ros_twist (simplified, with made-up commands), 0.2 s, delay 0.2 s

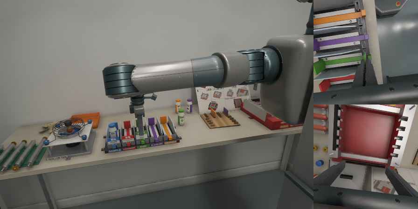R 603 -299 169, 0 0 -100, 0 100 0, 128. L 360 609 89, 0 -1 -100, -100 0 0, 4. Base. Camera -518 655 601, 91 -14 -38, -18 -98 -6

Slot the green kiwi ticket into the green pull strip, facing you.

right_twist: {linear: {x: 0.000, y: 0.000, z: 0.000}, angular: {x: 0.00, y: 0.00, z: 0.00}}
right_gripper: {position: 0.128}
left_twist: {linear: {x: 0.001, y: -0.008, z: 0.001}, angular: {x: 0.00, y: 0.00, z: 0.00}}
left_gripper: {position: 0.000}
cmd_vel: {linear: {x: 0.000, y: 0.000}, angular: {z: 0.00}}
